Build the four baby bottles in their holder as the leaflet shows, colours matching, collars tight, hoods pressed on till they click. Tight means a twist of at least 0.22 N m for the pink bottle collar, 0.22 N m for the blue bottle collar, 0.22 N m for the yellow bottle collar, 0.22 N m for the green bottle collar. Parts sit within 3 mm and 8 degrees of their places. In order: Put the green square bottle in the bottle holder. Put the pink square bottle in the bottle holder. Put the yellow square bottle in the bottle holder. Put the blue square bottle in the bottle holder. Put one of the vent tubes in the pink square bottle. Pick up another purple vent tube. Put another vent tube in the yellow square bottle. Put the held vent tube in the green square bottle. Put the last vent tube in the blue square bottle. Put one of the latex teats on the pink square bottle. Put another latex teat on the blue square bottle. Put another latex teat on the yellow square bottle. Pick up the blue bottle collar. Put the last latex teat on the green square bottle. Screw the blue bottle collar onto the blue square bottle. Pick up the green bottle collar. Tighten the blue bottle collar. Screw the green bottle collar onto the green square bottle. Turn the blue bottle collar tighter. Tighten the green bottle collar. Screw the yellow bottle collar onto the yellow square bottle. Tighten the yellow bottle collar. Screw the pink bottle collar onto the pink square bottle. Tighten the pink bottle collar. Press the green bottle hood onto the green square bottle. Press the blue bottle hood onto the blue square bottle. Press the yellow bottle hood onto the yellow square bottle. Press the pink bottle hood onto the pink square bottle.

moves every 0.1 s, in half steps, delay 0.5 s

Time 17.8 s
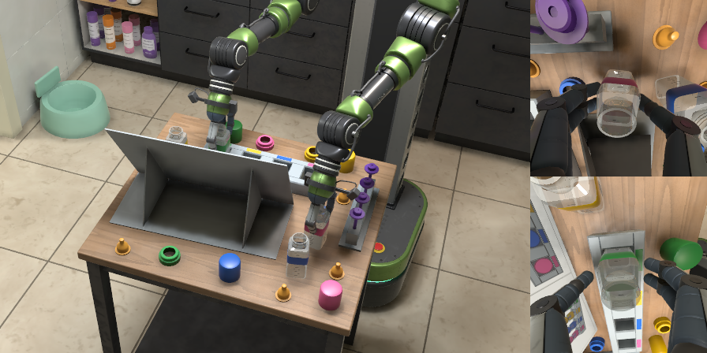C543 R482804616501600503530497595067t500457645i512542647m488542647e533744705 L543805547500600500457500409042t500529644i512470647m488470647e603722626

R365490497498500501500 L499482647504486498500
R382506496498500501500 L499492645504488498500
R421520498496498502500 L501498640504492498500
R460526501 L503508618
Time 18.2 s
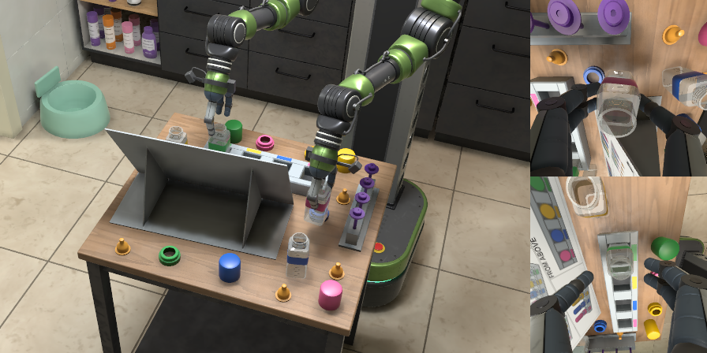C543 R479787616500600502529498596067t500457645i512542647m488542647e532744704 L543793558500600500461500408042t500529644i512470647m488470647e608730636

R488518503 L505522587
L504526552502498499500
hold
L501508508
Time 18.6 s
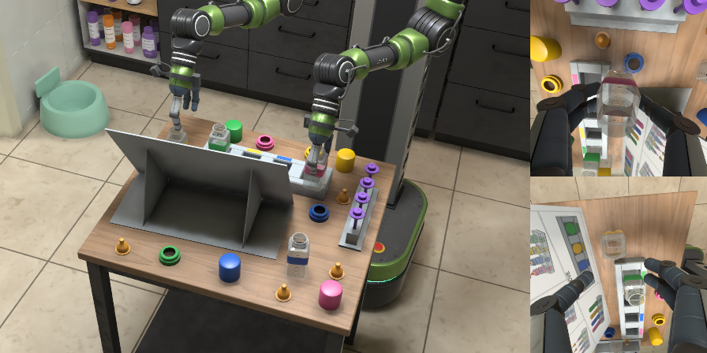C543 R458785615501600501529499596067t500457645i512542647m488542647e521740696 L543790583500600501468501405042t500529644i512470647m488470647e615739651

L501502502502500499500
hold
hold
hold
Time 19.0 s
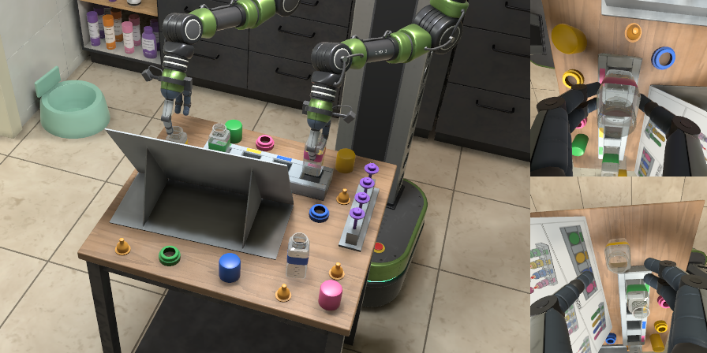C543 R454788615500600500528500596067t500457645i512542647m488542647e519739695 L543793597501600501469502405042t500529644i512470647m488470647e621742660

hold
R503496501
hold
hold
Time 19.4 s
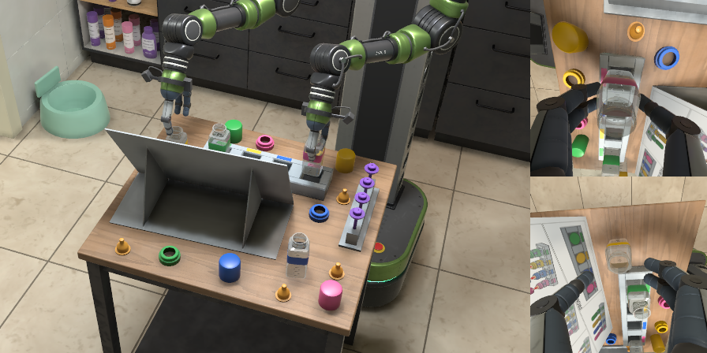C543 R454789615500600500528500596067t500457645i512542647m488542647e519739695 L543794597501600502470503405042t500529644i512470647m488470647e621742660

R503500501
R503504501 L503502501
R503510501 L502506499
R503512501 L504508498498500501500
R503512501 L504506498
R503512501 L504508498
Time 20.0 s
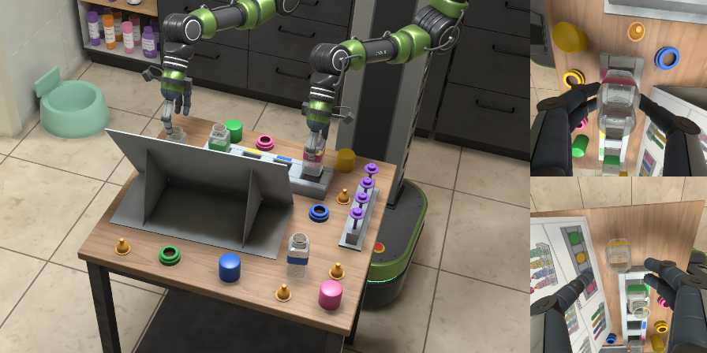C543 R454788615500600500528500596067t500457645i512542647m488542647e519739695 L543794597501600502470503405042t500529644i512470647m488470647e621742660

R503512501 L502508499
R503512501 L502508499
R503512501 L503506501
R503512501 L503506501
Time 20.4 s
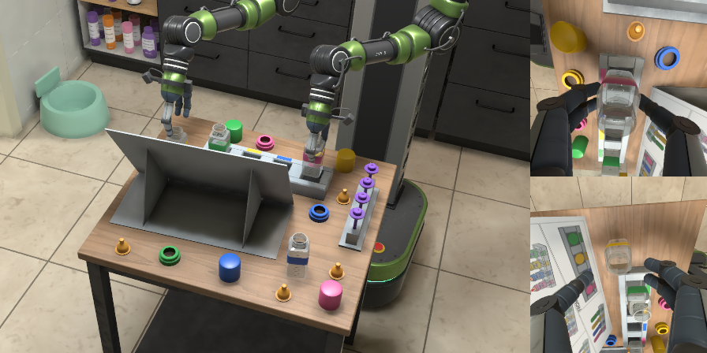C543 R454790615500600500528500596067t500457645i512542647m488542647e519739695 L543795597501600502470502405042t500529644i512470647m488470647e620742660

R503512501 L503508501
R503512501 L503508501t500477493
R503512501 L503508501
R503512501 L503506501
